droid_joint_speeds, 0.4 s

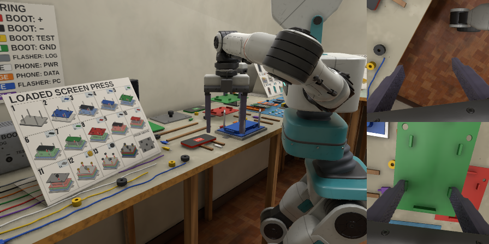R joints 100 77 -77 115 101 -109 -20, 367 -370 119, 1 -1 -100, 87 -49 1, 84. L joints 131 61 -108 127 -64 94 -18, 330 243 128, 0 0 -100, -99 -16 0, 89. Torso joints 281. Base. Camera 233 1056 390, 26 -92 -28, -96 -27 -1

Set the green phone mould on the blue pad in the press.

[0.18, -0.50, 0.09, 0.52, 0.46, 0.08, 1.10, 0.45, 0.00, 0.00, 0.00, 0.00, 0.00, 0.00, 0.00, 0.31, -0.001, 0.000, 0.000, 0.000]
